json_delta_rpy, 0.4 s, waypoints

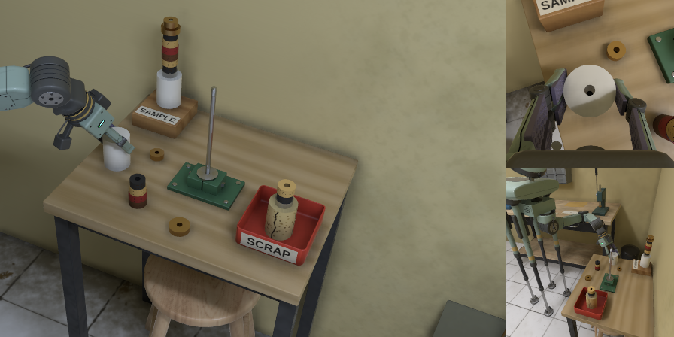R 701 124 63, 58 -4 -82, -7 -100 0, 55. Camera -56 -686 920, 66 41 -64, 59 -80 10

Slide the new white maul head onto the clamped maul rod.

{"arm": {"position": {"x": 14.5, "y": -39.9, "z": 133.4}, "rotation": {"roll": 0.0, "pitch": 0.3, "yaw": -1.3}, "grip": 0.38}}
